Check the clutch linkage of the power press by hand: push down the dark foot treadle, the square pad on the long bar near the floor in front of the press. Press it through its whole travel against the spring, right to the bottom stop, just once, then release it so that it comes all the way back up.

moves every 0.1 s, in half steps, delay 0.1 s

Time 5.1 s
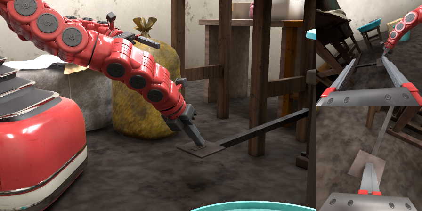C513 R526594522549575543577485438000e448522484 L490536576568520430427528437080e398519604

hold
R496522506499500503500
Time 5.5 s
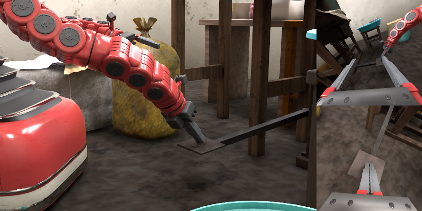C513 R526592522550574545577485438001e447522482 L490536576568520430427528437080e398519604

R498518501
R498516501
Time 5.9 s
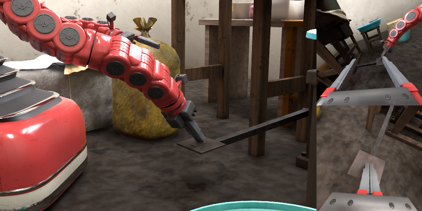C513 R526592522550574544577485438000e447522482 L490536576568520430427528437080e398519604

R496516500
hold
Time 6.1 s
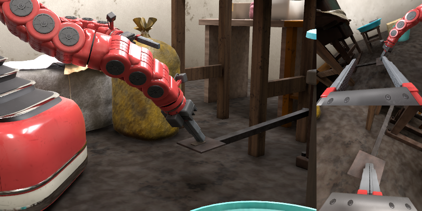C513 R526591522550574544577485438000e447522482 L490536576568520430427528437080e398519604

R496516500
R495516498
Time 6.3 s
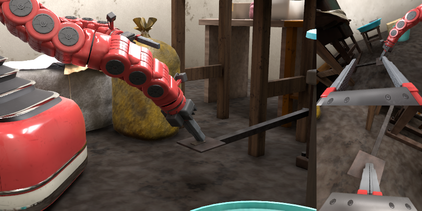C513 R526591522550574544577485438000e447522482 L490536576568520430427528437080e398519604

R495514498
R495502498
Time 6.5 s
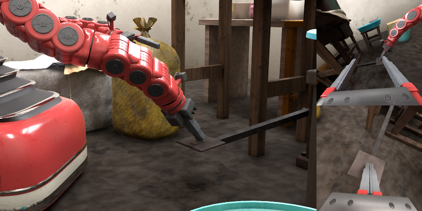C513 R526590522550574544577485438000e447522482 L490536576568520430427528437080e398519604

R495484498
R494462496
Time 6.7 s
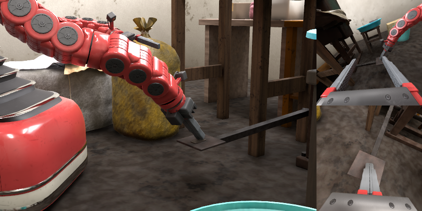C513 R526588522550574544577485438000e446521481 L490536576568520430427527437080e398519604

R494450496497502504540
R491432491497502504540 L500498500
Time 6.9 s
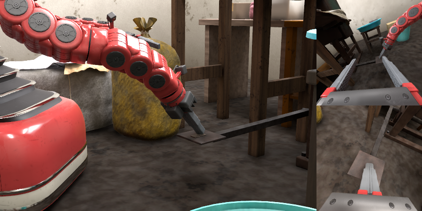C513 R526583522550575544577485438000e445520479 L490536576568520430427527437080e398519604

R487414486498500501540
R479392479500500500540e484458443
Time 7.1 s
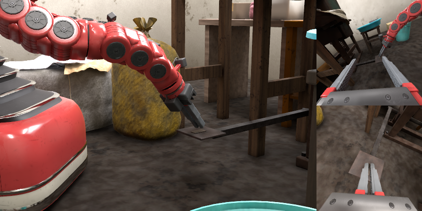C513 R525577521550575543577485437019e444518476 L490536576568520430427527437080e398519604

R464392466500500500540
R454408460501498502540
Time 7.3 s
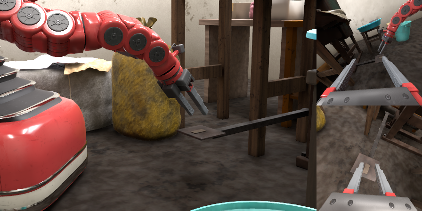C513 R524570520550575542576484437041e443516473 L490536576568520430427527437080e398519604

R446430455501498502532
R459454464
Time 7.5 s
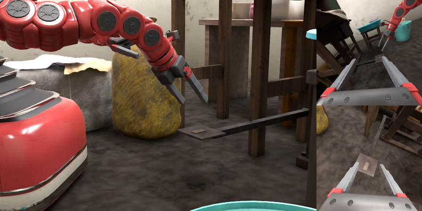C513 R519561515550575542576484437077e439511465 L490536576568520430427527437080e398519604

R473476480
hold
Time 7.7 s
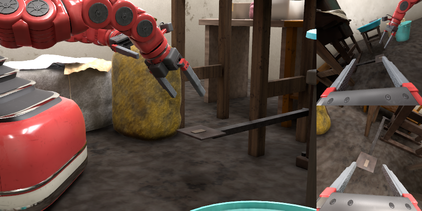C513 R516558513550575542576484437080e437510462 L490536576568520430427527437080e398519604

hold
hold
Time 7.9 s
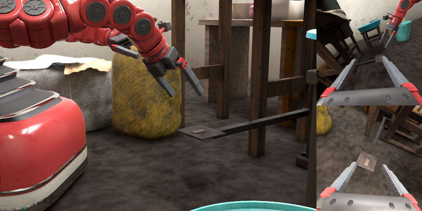C513 R515558513550575543577485438080e437510461 L490536576568520430427527437080e398519604

hold
hold
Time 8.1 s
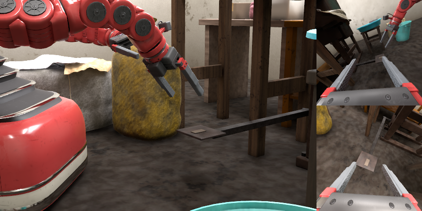C513 R515558513550575543577485438080e437510461 L490536576568520430427527437080e398519604

hold
hold
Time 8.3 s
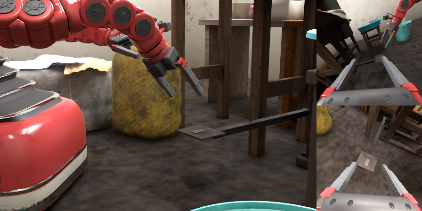C513 R515558512550575543577485438080e437510461 L490536576568520430427527437080e398519604

hold
hold
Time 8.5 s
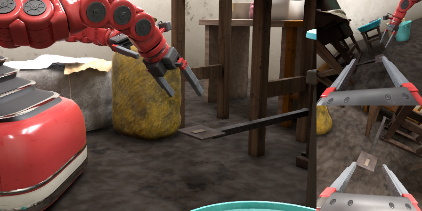C513 R515558512550575543577485438080e437510461 L490536576568520430427527437080e398519604

hold
hold
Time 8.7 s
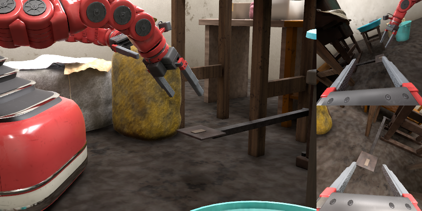C513 R515558512550575543577485438080e437510461 L490536576568520430427527437080e398519604

done
